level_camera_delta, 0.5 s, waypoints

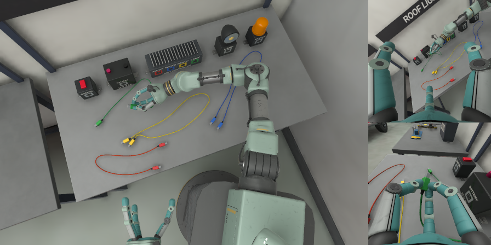R -192 1000 346, -89 34 -29, -14 42 90, 6, tips 0 -23 146, 5 1 146, -5 1 146. L -105 767 -54, -6 20 98, 100 1 5, 142, tips 0 82 147, 71 -41 147, -71 -41 147. Base. Camera 1129, 2 97 25, 100 -2 0

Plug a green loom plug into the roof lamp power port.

R595494541469519503516t500525488i469484473m530484474 L500500499500500500500 B500500500
